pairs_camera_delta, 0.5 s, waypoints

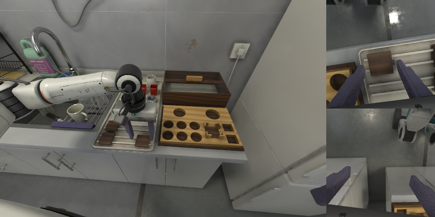R 358 173 217, 0 72 69, -97 -16 17, 128. L -86 111 501, 0 72 69, -100 -5 6, 69. Base. Camera 1275, 0 -72 -69

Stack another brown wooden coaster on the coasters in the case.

R: position x=+0 y=+0 z=+0 | L: position x=+0 y=+15 z=+15 rotation rx=+0.0 ry=-0.3 rz=-0.3 grip=-40
